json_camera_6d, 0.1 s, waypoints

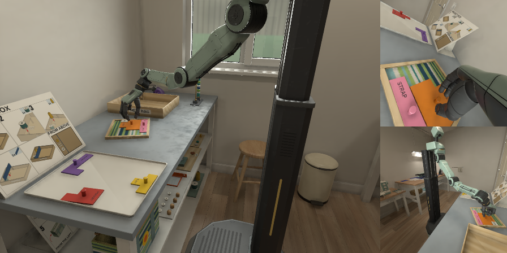R -345 -57 1415, -3 92 38, -82 20 -54, 29, tips 19 31 149, 31 80 150, 8 79 150, -13 48 80. Base. Camera 551, 2 -93 -38
{"arm": {"position": [-0.345, -0.057, 1.415], "rotation": [0.573, 0.329, -0.750, -0.819, 0.196, -0.540], "gripper": 0.029, "thumb": [0.019, 0.031, 0.149], "index": [0.031, 0.080, 0.150], "middle": [0.008, 0.079, 0.150], "ring": [-0.013, 0.048, 0.080]}, "base": [0.000, 0.000, 0.000]}

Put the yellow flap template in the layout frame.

{"arm": {"position": [-0.341, -0.066, 1.399], "rotation": [0.567, 0.328, -0.756, -0.823, 0.194, -0.533], "gripper": 0.028, "thumb": [0.019, 0.032, 0.149], "index": [0.031, 0.080, 0.150], "middle": [0.008, 0.079, 0.150], "ring": [-0.013, 0.048, 0.080]}, "base": [0.000, 0.000, 0.001]}
